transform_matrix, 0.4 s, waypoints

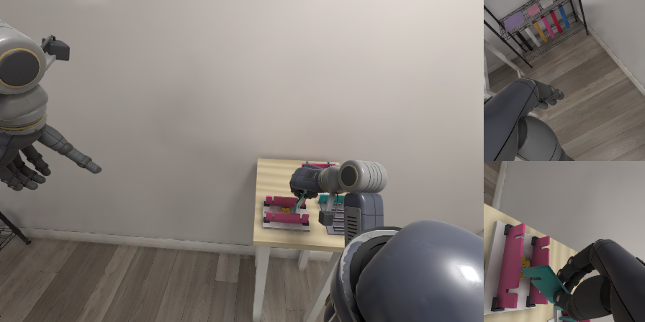R 387 -471 112, 19 -38 -90, 94 35 5, 0, tips 15 39 124, 23 54 125, 6 54 125, -10 42 56, -22 42 51. L 550 32 336, 3 -29 -96, -64 -74 20, 96, tips 15 12 123, 21 -106 124, 4 -106 125, -13 -107 122, -28 -104 102. Base. Camera 104 -51 609, 65 -45 -62, -57 -82 0
right matrix: -0.300 0.935 0.188 0.387 0.855 0.351 -0.382 -0.471 -0.423 0.046 -0.905 0.112; gripper: 0.000; thumb: 0.015 0.039 0.124; index: 0.023 0.054 0.125; middle: 0.006 0.054 0.125; ring: -0.010 0.042 0.056; little: -0.022 0.042 0.051
left matrix: 0.764 -0.644 0.026 0.550 -0.611 -0.737 -0.288 0.032 0.205 0.204 -0.957 0.336; gripper: 0.096; thumb: 0.015 0.012 0.123; index: 0.021 -0.106 0.124; middle: 0.004 -0.106 0.125; ring: -0.013 -0.107 0.122; little: -0.028 -0.104 0.102
base: 0.000 0.000 0.000

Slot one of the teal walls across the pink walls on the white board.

right matrix: -0.655 0.675 0.340 0.433 0.631 0.736 -0.246 -0.418 -0.416 0.053 -0.908 0.107; thumb: 0.017 0.058 0.116; index: 0.021 0.044 0.121; middle: 0.006 0.045 0.121; ring: -0.011 0.042 0.057
left matrix: 0.764 -0.645 0.027 0.550 -0.611 -0.737 -0.289 0.032 0.206 0.204 -0.957 0.336
